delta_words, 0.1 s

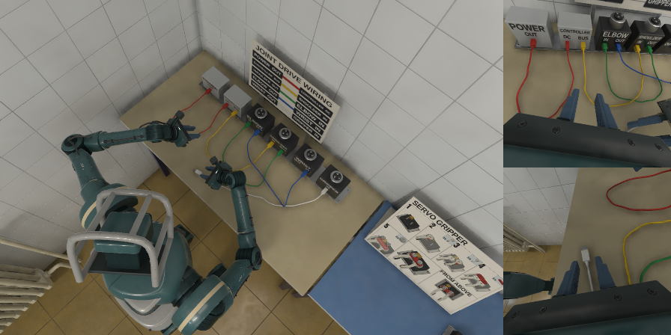R -147 1411 509, -63 69 37, 51 0 86, 30. L -193 1326 655, 58 72 38, 54 1 -84, 30. Base. Camera 2262, 3 93 35, 100 -3 0

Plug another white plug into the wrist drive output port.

R left 21 down 24 away 8 tipaway 0 L right 0
